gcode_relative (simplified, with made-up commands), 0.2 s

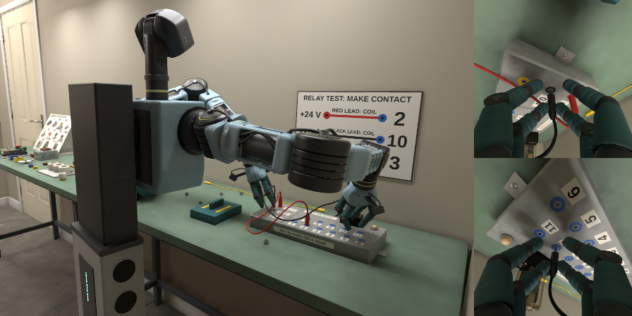R 426 -411 77, 28 28 -92, -85 52 -10, 24, tips 19 -20 131, 19 20 131, -19 12 132, -19 -11 133. L 381 -131 77, 29 -25 -92, 78 62 7, 24, tips 19 20 131, 19 -20 131, -19 -12 132, -19 10 133. Base. Camera -397 -794 413, 68 71 -19, 72 -69 2

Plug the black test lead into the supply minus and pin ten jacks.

T1 G91 G1 X-0.2 Y0.3 Z-1.6 A0.0 B0.0 C0.0 S24.1
T2 G91 G1 X-0.2 Y0.3 Z-1.2 A0.0 B0.0 C0.0 S24.0
